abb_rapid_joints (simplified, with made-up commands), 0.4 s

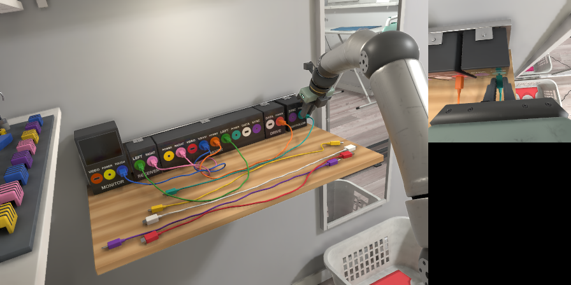R joints 42 39 -1 69 21 42 -35, 614 -462 65, 52 -17 -83, -32 -95 -1, 14. Torso joints 460. Base. Camera -17 473 482, 72 -57 -40, -66 -73 -15
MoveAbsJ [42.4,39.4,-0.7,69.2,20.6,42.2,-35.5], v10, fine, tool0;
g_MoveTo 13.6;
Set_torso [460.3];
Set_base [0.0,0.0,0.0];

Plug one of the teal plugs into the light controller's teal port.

MoveAbsJ [41.6,41.6,-1.0,65.8,20.3,42.2,-34.7], v40, fine, tool0;
g_MoveTo 0.0;
